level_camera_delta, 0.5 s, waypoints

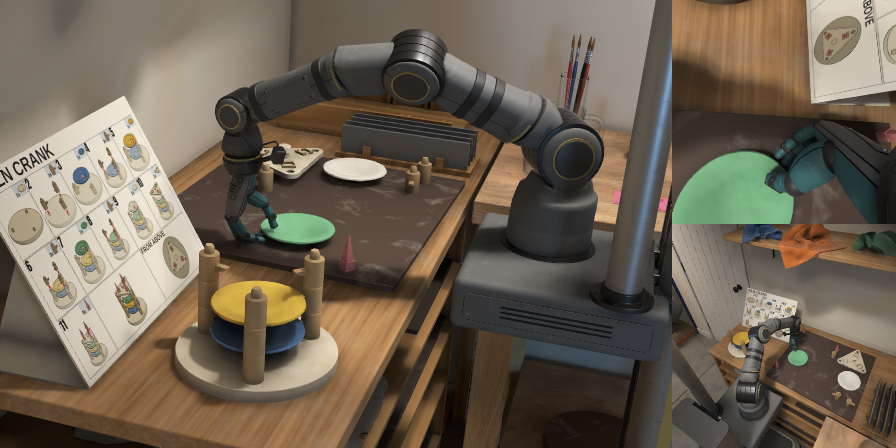R -78 693 1613, 59 75 31, -66 67 -34, 20, tips 13 23 105, 18 56 105, 3 55 105. Base. Camera 1589, 2 39 92, 100 -6 0

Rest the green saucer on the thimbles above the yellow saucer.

R516500508500500500499t500501500i500499500m500499500 B500500500
